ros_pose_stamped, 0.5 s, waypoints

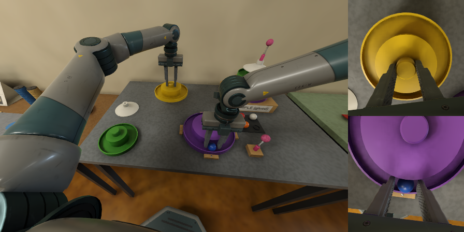R 440 -66 894, 0 -1 -100, 16 -99 1, 44. L 765 210 966, 0 1 -100, 16 -99 -1, 39. Camera 136 22 1324, 69 19 -70, 26 -97 0
right_pose: {position: {x: 0.4399, y: -0.0658, z: 0.8945}, orientation: {x: 0.997, y: 0.080, z: 0.002, w: 0.003}}
right_gripper: {position: 0.0444}
left_pose: {position: {x: 0.7650, y: 0.2096, z: 0.9664}, orientation: {x: -0.997, y: -0.078, z: -0.001, w: 0.003}}
left_gripper: {position: 0.0390}

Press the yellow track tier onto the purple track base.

right_pose: {position: {x: 0.4777, y: -0.1000, z: 0.9583}, orientation: {x: 0.997, y: 0.080, z: 0.002, w: 0.003}}
right_gripper: {position: 0.0544}
left_pose: {position: {x: 0.7319, y: 0.1731, z: 0.9765}, orientation: {x: -0.997, y: -0.078, z: -0.002, w: 0.003}}
left_gripper: {position: 0.0300}
